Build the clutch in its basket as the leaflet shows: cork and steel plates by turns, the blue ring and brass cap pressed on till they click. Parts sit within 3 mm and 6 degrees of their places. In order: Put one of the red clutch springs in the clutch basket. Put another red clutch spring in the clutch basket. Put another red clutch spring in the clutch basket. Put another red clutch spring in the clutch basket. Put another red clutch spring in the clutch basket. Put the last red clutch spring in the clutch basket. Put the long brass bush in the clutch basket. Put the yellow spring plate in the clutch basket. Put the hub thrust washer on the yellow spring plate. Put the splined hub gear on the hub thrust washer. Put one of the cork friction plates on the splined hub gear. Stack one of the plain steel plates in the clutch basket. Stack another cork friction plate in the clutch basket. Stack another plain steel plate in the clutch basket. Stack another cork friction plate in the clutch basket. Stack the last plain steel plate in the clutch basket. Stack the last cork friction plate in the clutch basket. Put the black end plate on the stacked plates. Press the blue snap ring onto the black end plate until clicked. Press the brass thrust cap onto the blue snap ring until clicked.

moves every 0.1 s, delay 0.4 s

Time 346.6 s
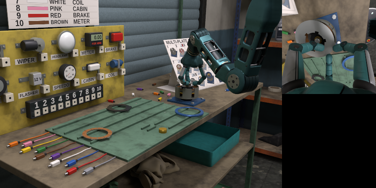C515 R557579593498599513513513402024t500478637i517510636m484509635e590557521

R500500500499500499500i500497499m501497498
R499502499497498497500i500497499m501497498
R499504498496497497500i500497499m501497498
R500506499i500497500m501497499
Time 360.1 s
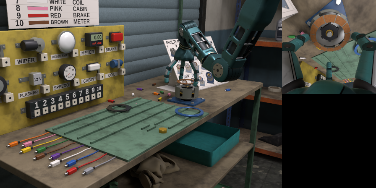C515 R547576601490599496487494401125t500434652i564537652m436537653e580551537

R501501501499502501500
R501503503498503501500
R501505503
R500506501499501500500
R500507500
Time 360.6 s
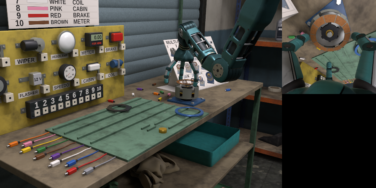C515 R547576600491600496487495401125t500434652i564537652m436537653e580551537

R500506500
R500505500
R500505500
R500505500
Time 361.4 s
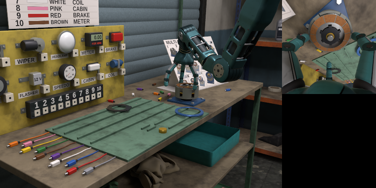C515 R547581601490599494484493402125t500434652i564537652m436537653e581551537

hold
Rt500496500i500500502
Ri497499502
Ri496498503
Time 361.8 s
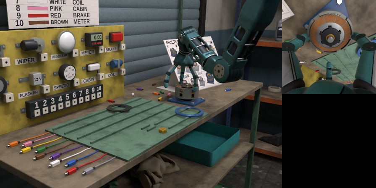C515 R547582601490599494484493402125t500434652i563537652m436537653e581551536

Rt500497500i498499502
Rt500497500i500500501
R499501500t500498500i504502499
Ri508505497
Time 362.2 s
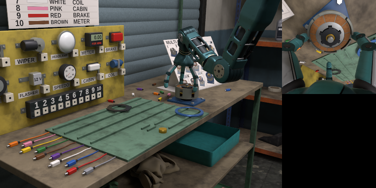C515 R547582601490599494484493402128t500431652i564537654m436537653e581551536

Ri511506496
Ri506504498
Rt500499500i501501500
Rt500498500i498499501
hold
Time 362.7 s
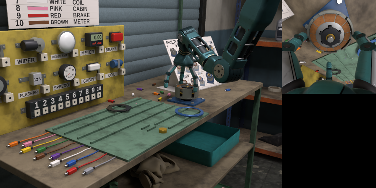C515 R547582601490599494484493402135t500428652i571541652m436537653e581551536

R500499500i497498500
R500495500i495497500
R500491500t500501500
R500488500i496498500
R499487499t500501501i498499501m503499501
R494489497500499500500t500506502i491495503m510494502
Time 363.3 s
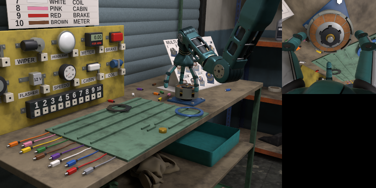C515 R547582601490599494484493402136t500426652i570540653m436537653e581551536

R488491493500497500500t500500501i498499500m502499500
R478493487500495500500t500505501i492495501m507496501
R470495481500493500500t500497498i503501498m494504498
R463499476500491500500t500497499m494503499
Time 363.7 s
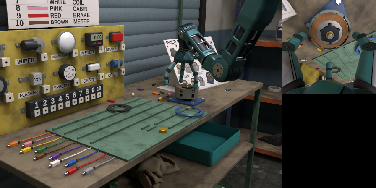C515 R547577601490599494484493402131t500427653i565538653m438536653e580550538

R459502474500490500500t500496499
R456505473500490500500
R456506473500490501500
R456507472500490501500
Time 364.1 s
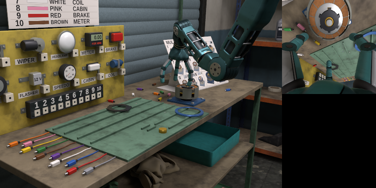C515 R537575595491599494492493401123t500429653i561535653m441534653e575550536

R456507473500490501500
R456508473500490500500
R456509473501490500500
R456510472501491501500
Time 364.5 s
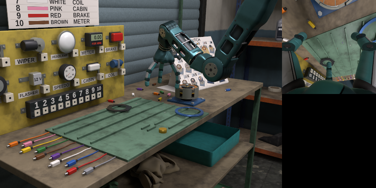C515 R519577584492599493507493400131t500426653i564537652m436537653e568549532

R457510472500491501500
R456509473500491501500
R457509473500491501500
R461509476500492501500
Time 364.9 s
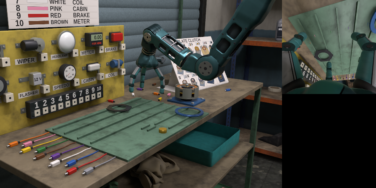C515 R501580573493600493521494402131t500426653i564537652m436537653e560546528

R467508479500494501500
R476507485500496501500
R486506491500497501500
R494505496
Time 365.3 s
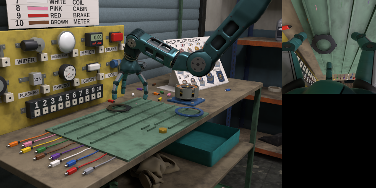C515 R483584561494599492533494406131t500426653i564537652m436537653e551541525

R498504499
hold
hold
hold
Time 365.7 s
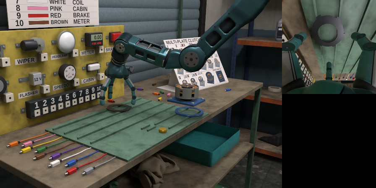C515 R474587556494599492539495408131t500426653i564537652m436537653e546538524

hold
hold
R498502500500504500500
R496505500500507500500
R496508500
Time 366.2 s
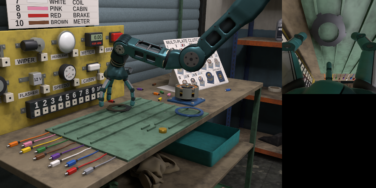C515 R474588556493599491539495408131t500426653i564537652m436537653e546538524

R499510500500502500500
R500511500
R500511500
R500509500
R500506500
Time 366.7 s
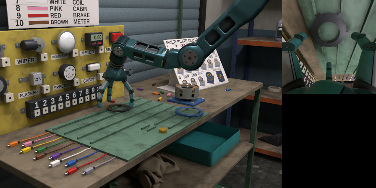C515 R473590556493599492533495406131t500426653i564537652m436537653e545537523

hold
R500501500
hold
hold
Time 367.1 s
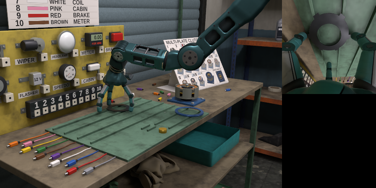C515 R473595556493599492533495406131t500426653i564537652m436537653e545537523

Rt500505500i493496501
Ri494496501
Ri493496501
Rt500504500i492495501
Ri491495501
hold
Rt500505500
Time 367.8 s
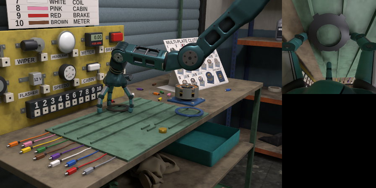C515 R473595556493599492532494406126t500429652i560535653m436537653e545537523

Rt500506500
Rt500507500
Rt500509501
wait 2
R500498500
R500495500
R500492500
R501490501
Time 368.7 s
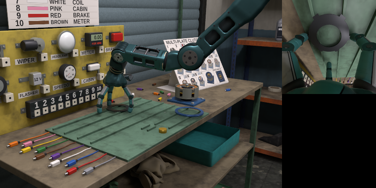C515 R473595556493599492533494406125t500431652i560535652m436537653e545537523

R507489503500501499500
R513488508500502499500
R523488513500503500500
R530487518500504500500
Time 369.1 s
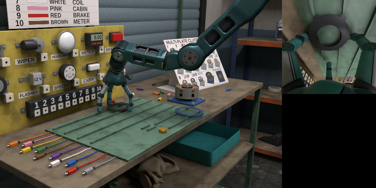C515 R472593556493599492533495406125t500431652i561535652m436537653e545537523

R538487523500506500500
R542486526500507500500
R545487526500507499500
R545487526500507499500
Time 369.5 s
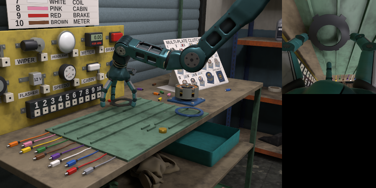C515 R479588560493599492529495405125t500431652i561535652m436537653e551541525

R544487526500507499500
R544487527500508499500
R545488527500508499500
R545489527500508500500
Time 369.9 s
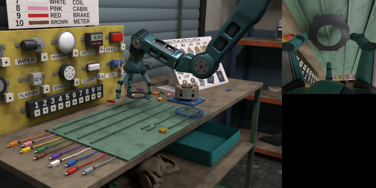C515 R496583570492599493520495402125t500431652i561535652m436537653e561547528

R545490526500508500500
R545491527500508499500
R544493526500508499500
R543495526500509499500
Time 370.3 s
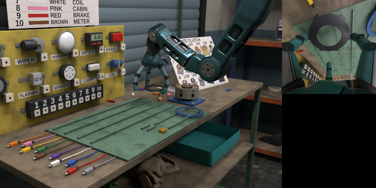C515 R515578581491599494509494401125t500431652i561535652m436537653e569549531

R540498524500508499500
R534499520500507499500
R525501514501505500500
R515502509501503500500
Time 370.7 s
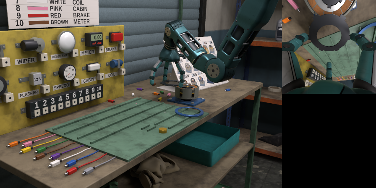C515 R534574592490599494497494400125t500431652i561535652m436537653e576550535

R507502504
R502501501
R500501500500500499500
hold
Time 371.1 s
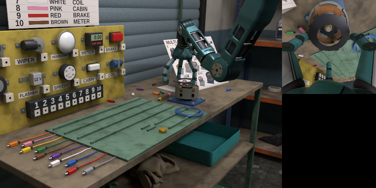C515 R546574599489599496488494401125t500431652i561535652m436537653e580551537

hold
hold
hold
R501502500499500502500
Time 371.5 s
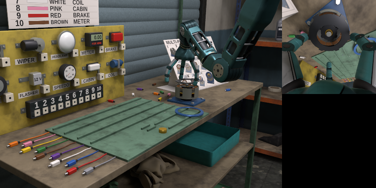C515 R547575600490599496488494401125t500431652i561535652m436537653e581551537

R502504501498499504500
R502507501499499504500
R501508500
R500508499500500500500
R499506500
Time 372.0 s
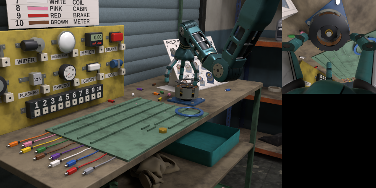C515 R548576600488599495488493401125t500431652i561535652m436537653e582551537

R499505500
R500504500
R501503500
hold
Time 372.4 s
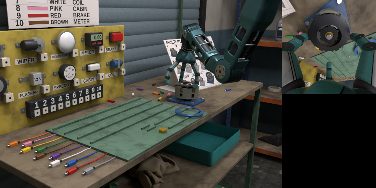C515 R548579600486599494489492401125t500431652i561535652m436537653e583552536

R500501500
hold
hold
hold
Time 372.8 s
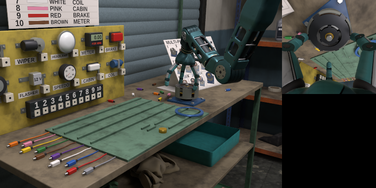C515 R548581600486599494489492401125t500431652i561535652m436537653e583552535

Rt500499501i502501501
Rt500501501i501501501
Rt500502502
Rt500501502i501500501
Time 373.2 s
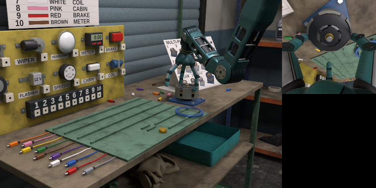C515 R548581600486599494489492401125t500431652i561535652m436537653e583552535

R500501499
Rt500496500i502501501
Rt500491498i504502500
Rt500488497i505503499
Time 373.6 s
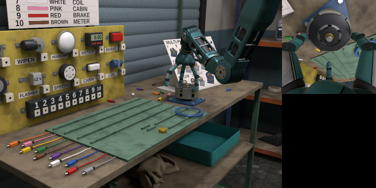C515 R548581600486599494489492401127t500430654i563536653m436537653e583552535

Rt500492498
Rt500498500
hold
Rt500503501
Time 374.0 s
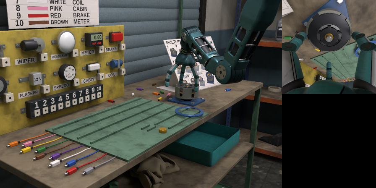C515 R548581600486599494489492401136t500422653i567539654m436537653e583552535

R500499500t500502500i501501500
R500496500
R500489500e500491501
R500481501e500482501
R500474501e500476501
R501473500e499476502
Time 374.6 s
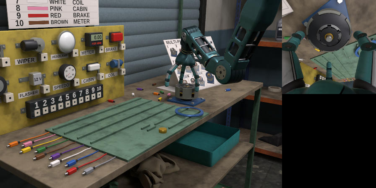C515 R548580600486599494489492401139t500421653i570540653m436537653e583552535

R500473500e499477501
R500477500e500478500
R500478500e500478500
R500478499e500478500
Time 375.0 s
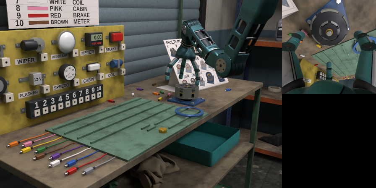C515 R548571600486599494489492401139t500421652i570540653m436537653e583544536

R500479500e500478500
R500479500e500478500
R500481500e501479499
R500485500e502480497
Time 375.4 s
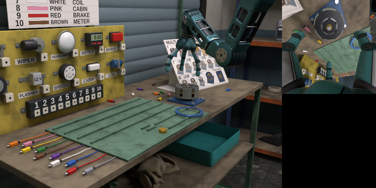C515 R548561600486599494489492401139t500421652i570540653m436537653e583534536

hold
hold
hold
hold
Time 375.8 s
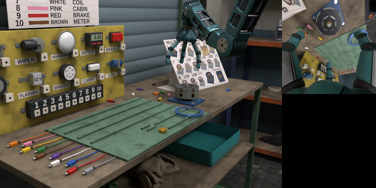C515 R548553600486599494489492401139t500421652i570540653m436537653e583526536

hold
R500505493500502500500t500503500i499499500m501499500
R500512485500505499500t500506500i497498500
R501519475501508498500
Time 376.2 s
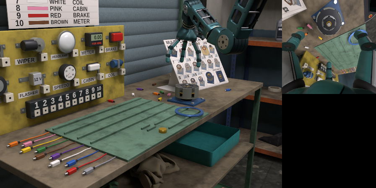C515 R548553600486599494489492401139t500421652i570540653m436537653e583525535

R501522467501511497500t500503500i497498500
R501525459501513497500i497498500
R501527454501514496500
R502528452501515496500t500498500i501500500
R502529452500515496500t500504501i494496501m508495501
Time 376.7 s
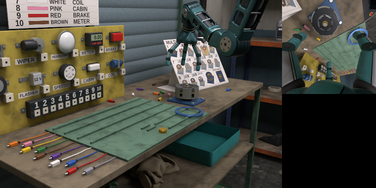C515 R548559593488599496481493402132t500427652i567539653m437536653e586528527

R502529453500514496500t500501500i499500499m500500499
R502528453499514496500t500504501i497498501m504498501
R502525457499512496500t500498499i501501499m496502499
R501523464499510497500
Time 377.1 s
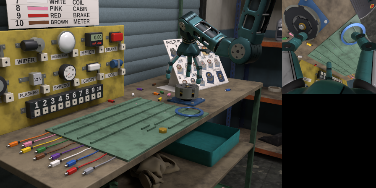C515 R549570574492600500460497408130t500427653i565537653m438536653e592531513

R500519474499507498500
R500515483499504498500
R500509493499502499500
R500505498
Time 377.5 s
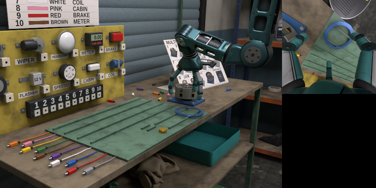C515 R550581556498600501444499417125t500429653i562536653m440535653e597532507

hold
hold
hold
hold
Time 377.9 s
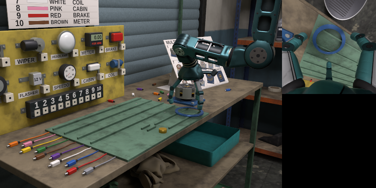C515 R550587550500600500439500420128t500427652i562536653m438536652e598532507

hold
R500510501
R501520501
R502520500
R501514500
R500509500
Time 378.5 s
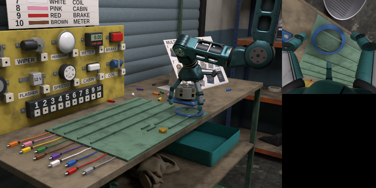C515 R550588550500600500440500420128t500427652i562536653m438536652e598532507

R500506500
R500503500
hold
hold
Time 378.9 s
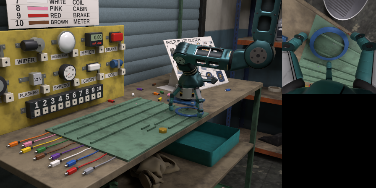C515 R550595550500600500439500420128t500427652i562536653m438536652e598532507

Rt500505500i498499500m503498500
Rt500511500i493496500m508495500
Rt500513500i490494500m511494500
Ri490494500m511494500
Rt500499501i494497501m508496501
Rt500513501i477487499m524486499
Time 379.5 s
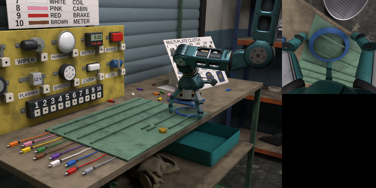C515 R550596550500600500440500420124t500430652i561535653m439535652e598532507

Rt500528499i462478494m540477493
Rt500533497i457475491m544474490
hold
hold
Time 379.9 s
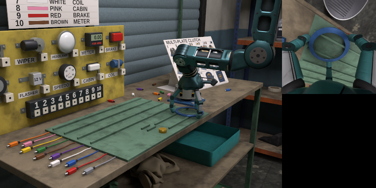C515 R550596550500600500440500420111t500436653i555532653m445531652e598532507

Ri458475491
Ri457475491
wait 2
R500496500
R500492500
R500487500
R500484501i458474491m542474490
R500480507500501500500i458474491m542474490
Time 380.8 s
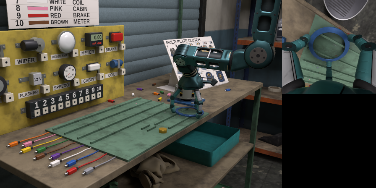C515 R550595550500600500440500420108t500437653i555531652m446531652e598532506

R501478514500503500500i458474491m542474490
R502477525500505500500i458474491m542474490
R503478534500506500500i458474491m542474490
R503479544500507500500i458473491m542474490
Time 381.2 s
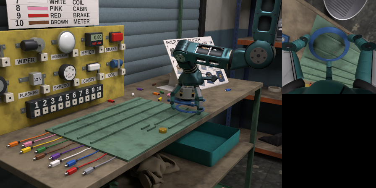C515 R550590550500600500440500420108t500437653i555532652m446531652e598532507

R504480549500508500500i458473491m542473490
R505482551501508500500i458473491m542473490
R505485551501507499500i458473491m542473490
R504491551501506499500i458473491m542473490
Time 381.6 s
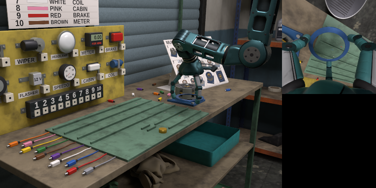C515 R551582560499600500435499424108t500437653i555532652m447531652e594532510

R504495550501506500500i458473491m542473490
R504500545501506500500i458473491m542473490
R503502539501505500500i458473491m542473490
R502504528i458472491m542473490
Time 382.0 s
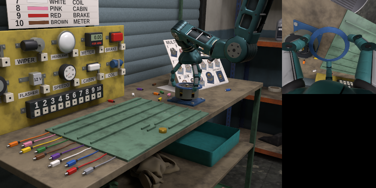C515 R553575580500600500427499432108t500437653i555532652m447531652e585529521

R502505517501501500500i458472491m542473490
R501505507i459472491m541473490
R500503502i459472491m541472490
Ri459472491m541472490
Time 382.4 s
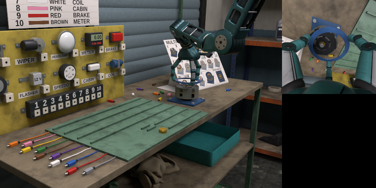C515 R555574601500600500421500438108t500437653i555531652m447531652e578523537

Ri459472491m541472490
Ri459472491m541472490
Ri459472491m541472490
Ri459471491m541472490
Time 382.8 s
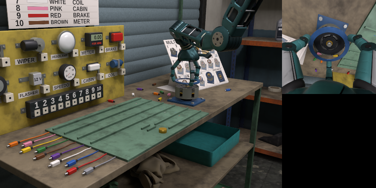C515 R555576604500600500421500438108t500437653i555531652m447531652e578523538

Ri459471491m541472490
Ri459471491m541472490
Ri459471491m541472490
R500501500i459471491m541472490
R499505500500500499500i459471491m541471490
R499509499500500498500i459471491m541471490
R499510499i459471491m541471490
R500509499i459471491m541471490
